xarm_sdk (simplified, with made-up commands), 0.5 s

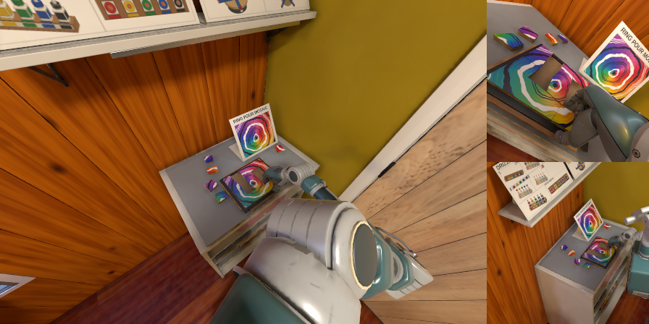R 252 -485 896, 1 0 -100, 96 -26 1, 36, tips 15 12 124, 15 81 125, 6 44 73, -10 40 64, -21 39 57. Base. Head -53 49. Camera 96 -68 1558, 40 -52 -76, -80 -60 0
arm.set_servo_cartesian([251.6, -485.3, 895.7, 179.1, 0.1, 74.8])
arm.set_gripper_position(319)
arm.move_thumb(15.1, 11.5, 124.4)
arm.move_index(15.2, 81.3, 125.5)
arm.move_middle(6.3, 43.9, 73.1)
arm.move_ring(-9.8, 40.3, 64.4)
arm.move_little(-21.4, 38.6, 57.4)
base.move(0.0, 0.0, 0.0)
head.move(-52.9, 49.0)

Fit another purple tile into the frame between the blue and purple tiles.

arm.set_servo_cartesian([255.5, -484.6, 913.5, 179.1, 0.0, 74.6])
arm.set_gripper_position(317)
arm.move_thumb(15.1, 11.2, 124.5)
arm.move_index(15.2, 81.5, 125.5)
arm.move_middle(6.3, 44.0, 73.4)
arm.move_ring(-9.8, 40.2, 65.6)
arm.move_little(-21.3, 38.7, 59.6)
base.move(-0.2, 0.0, 0.0)
head.move(-52.9, 48.9)
